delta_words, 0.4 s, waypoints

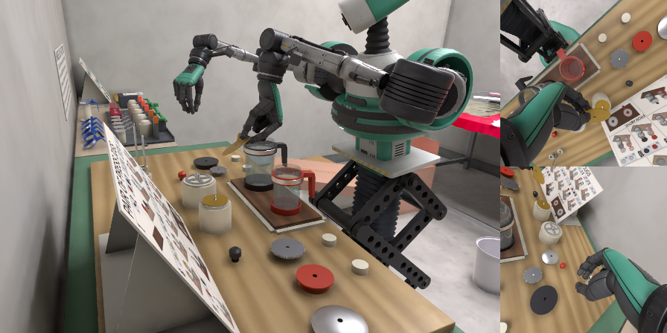R -177 242 1131, 0 100 0, -45 0 -89, 12, tips 15 33 124, 23 61 126, 7 60 125, -10 40 66, -21 39 60. L -5 236 799, -69 64 -33, -61 -77 -21, 0, tips 15 -40 124, 24 -51 125, 6 -50 125, -10 -43 56, -22 -42 51. Base. Camera 466, 0 36 93, 100 -1 0

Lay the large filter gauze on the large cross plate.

R right 0 close 1t499500500i500501500r500500500l500500500 L left 66 down 48 away 55 tipnear 1 cw 27 tipleft 4t500494498i499503499m500503498r500500500l500500500 B500500500
